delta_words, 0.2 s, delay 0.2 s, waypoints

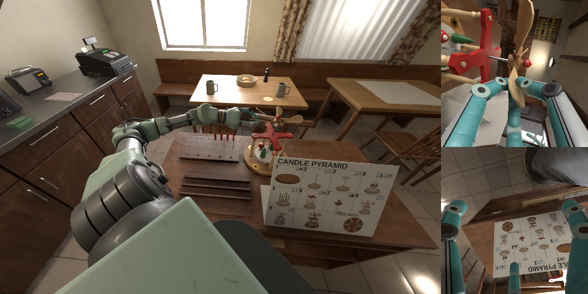R 418 277 19, 0 100 0, -67 0 74, 142, tips 0 -82 147, 71 41 147, -71 41 147. L 161 383 556, 97 21 13, 9 -78 62, 0, tips 0 10 147, 5 -4 146, -6 -5 146. Base. Head 48 44. Camera 668, 0 70 71, 100 0 0

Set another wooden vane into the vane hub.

R right 0 tipaway 0 L right 10 down 2 away 2 tipaway 0 close 1t500492496i492506495m508505495 B500500500
